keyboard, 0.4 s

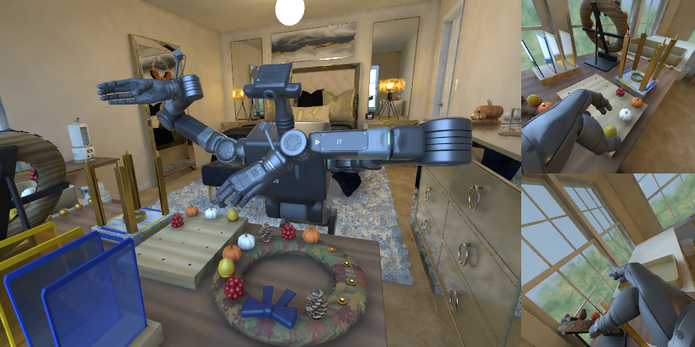R -388 -39 749, -33 18 -93, -94 -15 31, 96, tips 15 -12 123, 21 106 124, 4 106 125, -13 107 122, -28 104 102. L -85 254 664, -41 77 49, 77 -1 64, 53, tips 15 -13 124, 24 -81 125, 6 -81 125, -10 -40 66, -21 -39 60. Base. Camera 357, -1 27 96, 100 4 0

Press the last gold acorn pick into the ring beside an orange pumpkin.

L> a3 f6 w2
